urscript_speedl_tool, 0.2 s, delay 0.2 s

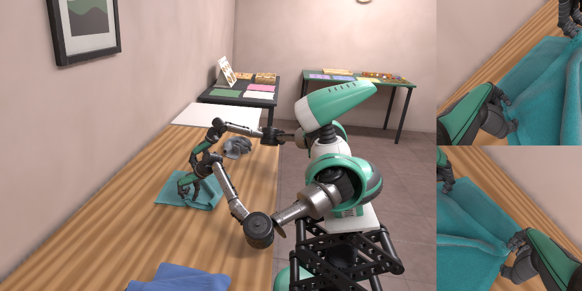R -55 693 1376, 14 99 -1, -99 14 3, 36, tips 15 24 124, 21 75 124, 4 75 125, -13 70 121, -28 72 109. L -98 715 1142, 0 100 -1, 95 0 -31, 18, tips 15 -24 124, 15 -70 125, 6 -44 73, -10 -40 66, -21 -39 60. Base. Camera 1540, 1 39 92, 100 -3 0

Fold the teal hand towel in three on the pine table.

speedl(in_tool([0.000, 0.000, 0.000, 0.00, 0.00, 0.00]), a=5) # right
rq_move(173) # right
set_thumb([0.000, 0.000, 0.000]) # right
set_index([-0.001, -0.009, -0.003]) # right
set_middle([-0.001, -0.009, 0.000]) # right
set_ring([0.000, 0.000, 0.000]) # right
set_little([0.000, 0.000, 0.000]) # right
speedl(in_tool([0.000, 0.000, 0.000, 0.00, 0.00, 0.00]), a=5) # left
rq_move(246) # left
set_thumb([0.000, -0.022, -0.005]) # left
set_index([0.000, 0.021, -0.005]) # left
set_middle([0.000, 0.001, -0.017]) # left
set_ring([0.000, 0.000, -0.010]) # left
set_little([0.005, 0.000, -0.011]) # left
set_base([0.000, 0.000, 0.00])
